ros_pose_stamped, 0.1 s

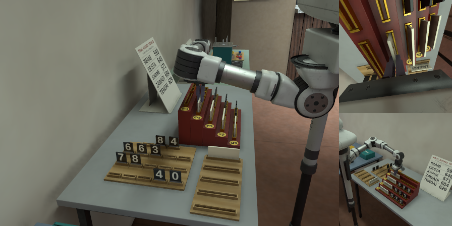R 523 -393 174, 4 17 -99, -98 22 0, 5. Base. Camera 627 780 664, 3 -90 -43, -100 -1 -4
pose: {position: {x: 0.5229, y: -0.3935, z: 0.1740}, orientation: {x: -0.624, y: 0.777, z: 0.053, w: 0.067}}
gripper: {position: 0.0050}
base: {forward: 0.0000, left: 0.0000, turn_left: 0.000}

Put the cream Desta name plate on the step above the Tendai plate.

pose: {position: {x: 0.5229, y: -0.3932, z: 0.1723}, orientation: {x: -0.624, y: 0.777, z: 0.053, w: 0.066}}
gripper: {position: 0.0170}
base: {forward: -0.0002, left: 0.0001, turn_left: 0.000}
